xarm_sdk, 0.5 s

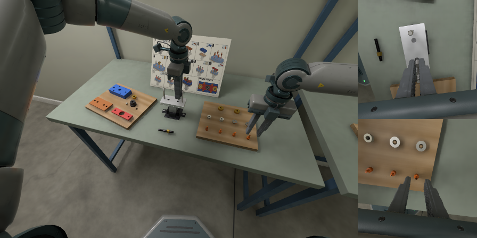R 485 -290 925, -1 0 -100, -24 -97 0, 30. L 640 20 978, 0 0 -100, 97 -24 0, 9. Base. Head 2 49. Camera 134 1 1400, 65 2 -76, 3 -100 0
right.set_servo_cartesian([484.7, -289.7, 924.8, -179.9, 0.4, -13.8])
right.set_gripper_position(200)
left.set_servo_cartesian([640.4, 20.1, 978.0, -179.9, -0.2, 76.1])
left.set_gripper_position(58)
base.move(0.0, 0.0, 0.0)
head.move(1.9, 49.0)

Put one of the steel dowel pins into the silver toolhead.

right.set_servo_cartesian([484.7, -289.6, 924.8, -179.9, 0.4, -13.8])
left.set_servo_cartesian([640.5, 21.3, 957.4, -179.9, -0.2, 76.1])
left.set_gripper_position(0)
